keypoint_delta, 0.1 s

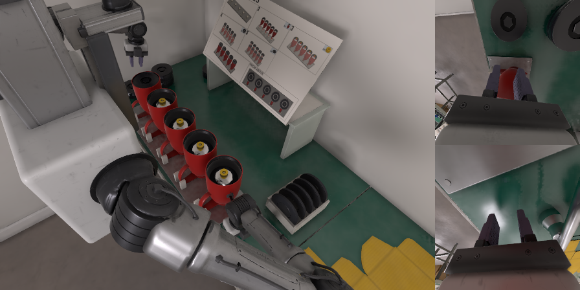R 72 890 341, 0 100 0, 89 0 47, 36. L -375 722 1077, -21 97 -7, 91 22 36, 28. Base. Camera 1691, 0 78 63, 100 0 0

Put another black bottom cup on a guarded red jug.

R500500500 L496535515476498515498497483 B500500500
